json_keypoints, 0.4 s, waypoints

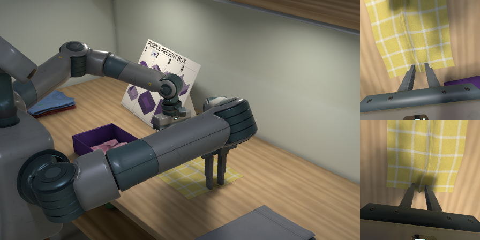R 658 -76 814, 0 5 -100, 100 -7 0, 32. L 664 143 814, -1 -5 -100, -100 7 0, 32. Base. Camera -379 -1306 1754, 54 73 -41, 80 -60 -3
{"right": {"points": [657.8, -81.9, 933.7, 632.2, -74.0, 813.9, 684.4, -77.8, 813.9]}, "left": {"points": [664.6, 150.0, 933.8, 637.8, 145.3, 814.0, 689.7, 141.6, 813.8]}, "base": [0.0, 0.0, 0.000]}

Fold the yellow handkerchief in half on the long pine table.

{"right": {"points": [658.8, -81.8, 931.7, 637.2, -74.1, 811.9, 681.4, -77.3, 811.9]}, "left": {"points": [664.4, 149.9, 932.7, 641.4, 145.1, 813.0, 685.3, 142.0, 812.8]}, "base": [0.1, 0.0, 0.000]}
